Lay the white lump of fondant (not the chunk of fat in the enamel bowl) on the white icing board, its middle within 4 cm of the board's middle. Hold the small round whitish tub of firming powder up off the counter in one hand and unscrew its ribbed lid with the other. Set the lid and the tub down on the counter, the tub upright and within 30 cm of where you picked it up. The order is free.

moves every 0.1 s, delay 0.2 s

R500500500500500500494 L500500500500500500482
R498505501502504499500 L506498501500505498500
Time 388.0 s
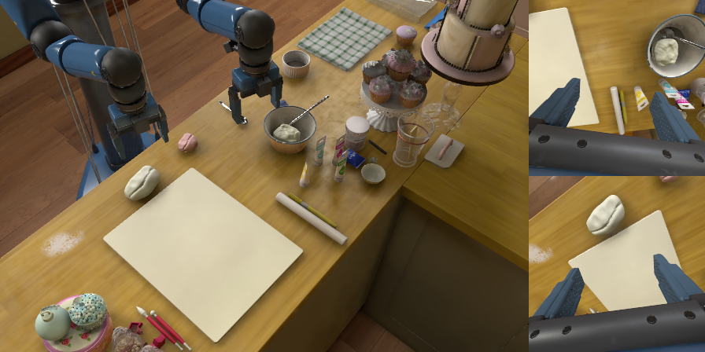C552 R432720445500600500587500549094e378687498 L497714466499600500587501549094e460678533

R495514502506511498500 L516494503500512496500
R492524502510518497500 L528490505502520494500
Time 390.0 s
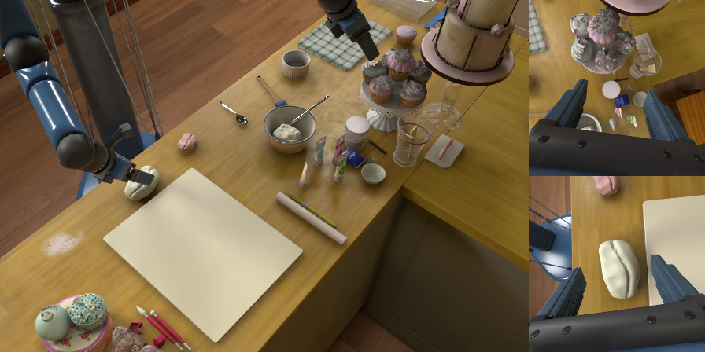C552 R421752452531584545582500442088e361694493 L560684491549585520537500407076e480660535

hold
R503504505500498500500
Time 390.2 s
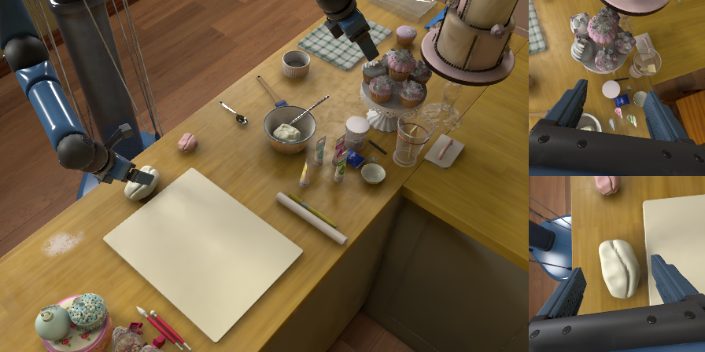C552 R421752452531584545582500442088e361694493 L560684491549585520537500407076e480661535

R505511509500495500500
R506518510500494500500 L500500500
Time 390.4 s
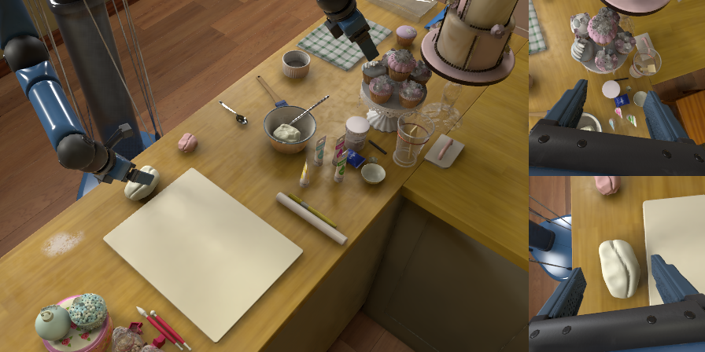C552 R421752452531584545582500443088e361694493 L560684491549585520537500407076e480661535

R506523509500495500500
R503524506
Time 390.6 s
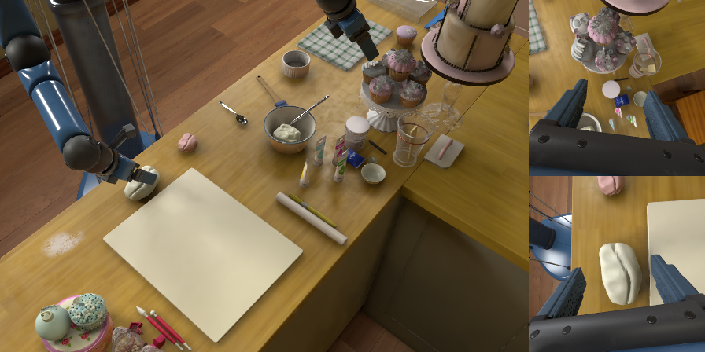C552 R422756454529584546584500446088e362694494 L560684491549585520537500407076e480661535

R500520502
R499514500
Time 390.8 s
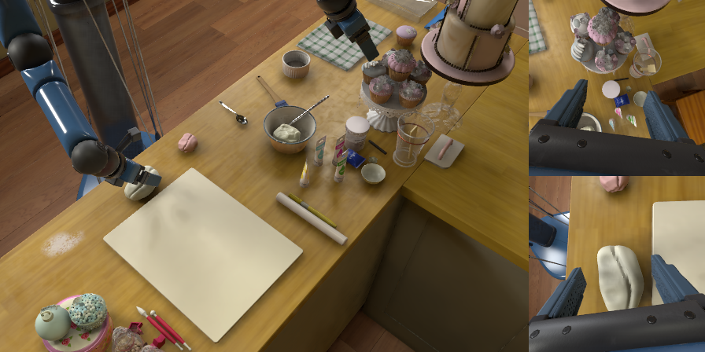C552 R424761456527584547586500449088e364692493 L560684491549585520537500407076e480661535

R499509500
R500504500
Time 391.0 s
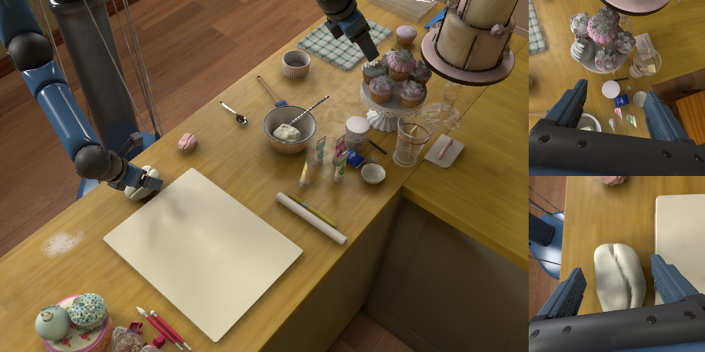C552 R424765457527584547586500449088e365691492 L560684491549585520537500407076e480661535

hold
hold
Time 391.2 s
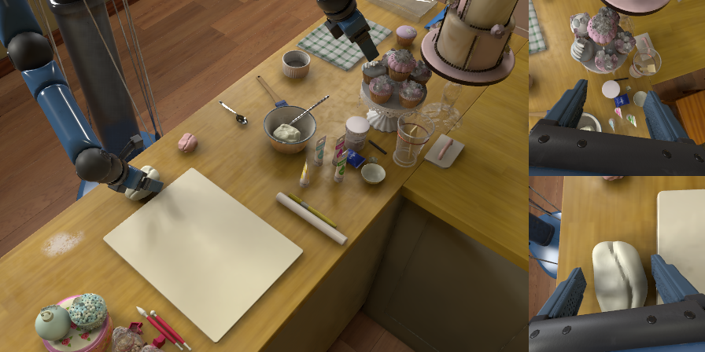C552 R424767456527584547586500449088e365690491 L560684491549585520537500407076e480661535

R500500501500500500460
R500500501500500500460
R500500500500500500460
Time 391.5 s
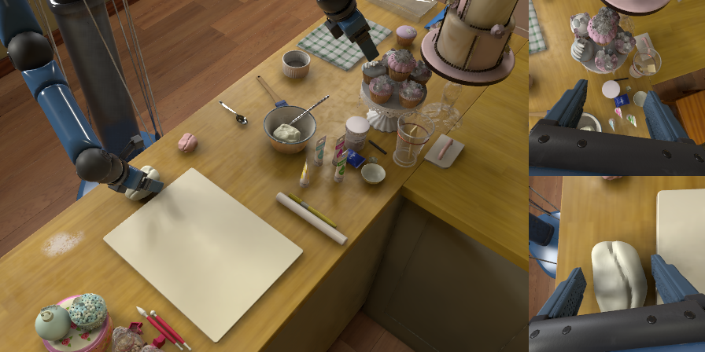C552 R424767456528584547586500449088e365690491 L560684491549585520537500407076e480661535

hold
R499499500500500500466
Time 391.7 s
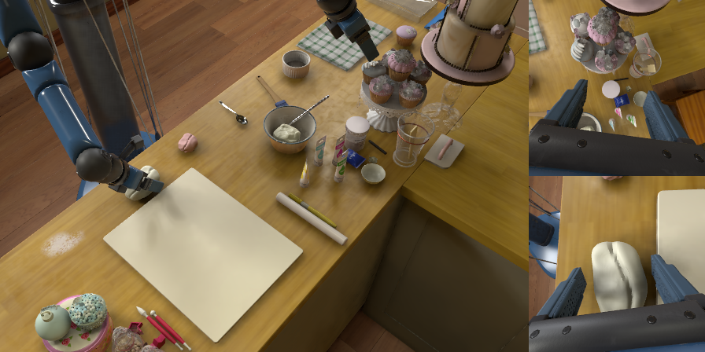C552 R424767457528584547586500449085e365690491 L560684491549585520537500407076e480661535

hold
hold
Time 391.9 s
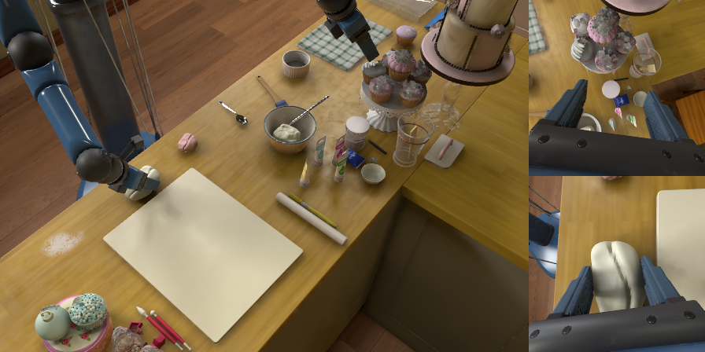C552 R424767456528584547586500449057e366690491 L560684491549585520537500407076e480661535

hold
hold
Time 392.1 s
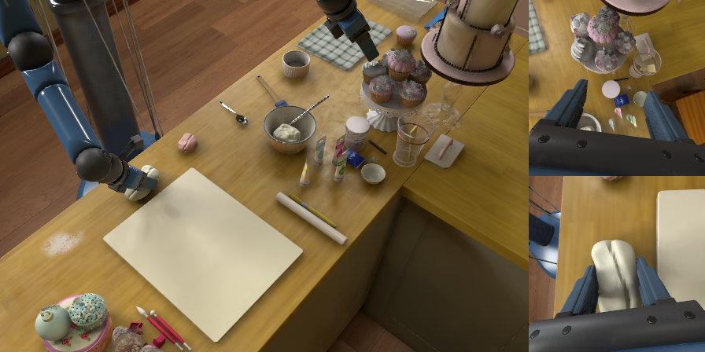C552 R424767456528584547586500449051e365690491 L560684491549585520537500407076e480661535

hold
hold
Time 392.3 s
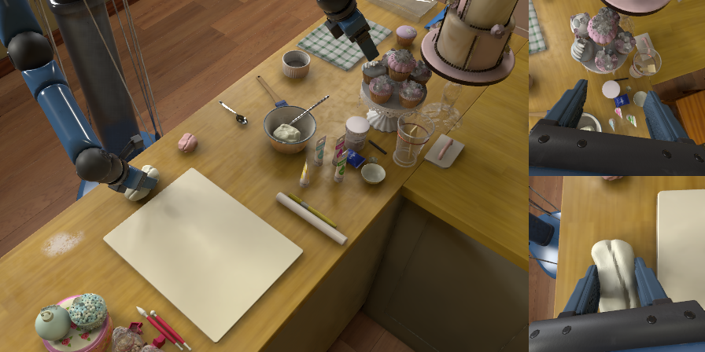C552 R424767456528584547586500449046e365690491 L560684491549585520537500407076e480661535

R500500500500500500496
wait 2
R500492500 L499498501499507503500
R502483498 L498498501498512506500
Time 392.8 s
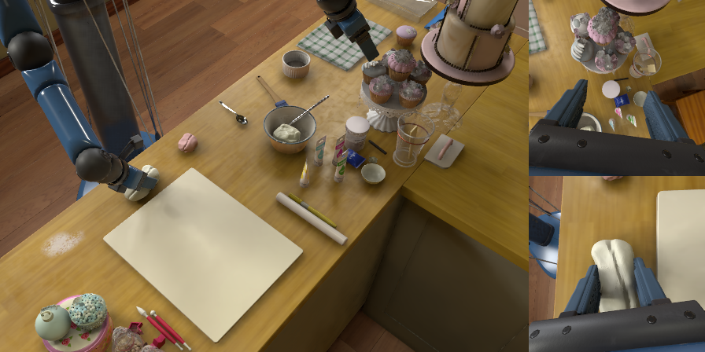C552 R424767456528584547586500449045e365690491 L560684491549585520537500407076e480661535

R507475492498505502500 L498498502498508505500
R512470485497512504500 L499498502499503502500
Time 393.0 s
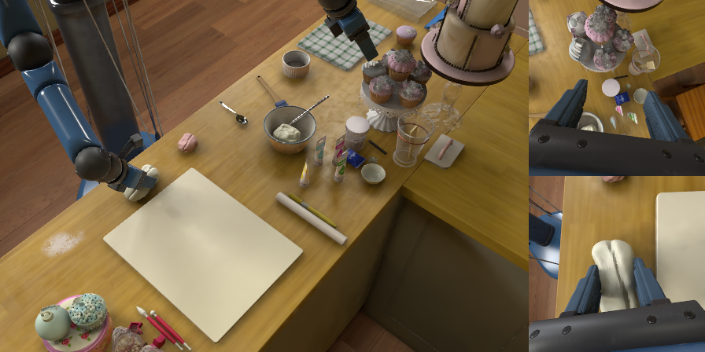C552 R424765456527584547586500449044e365690492 L560684491548586515530500405076e480661536

R517472478497518506500 L500499501
R521476472496521506500
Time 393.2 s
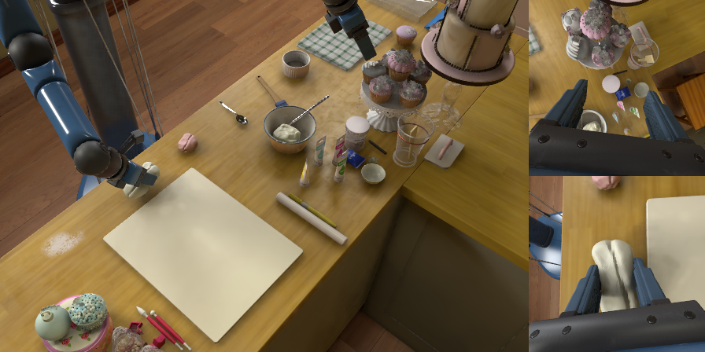C552 R426759454528585544583501444044e365691492 L559684491546588512526500403076e481662537

R524478470496523505500
R524479470496524505500
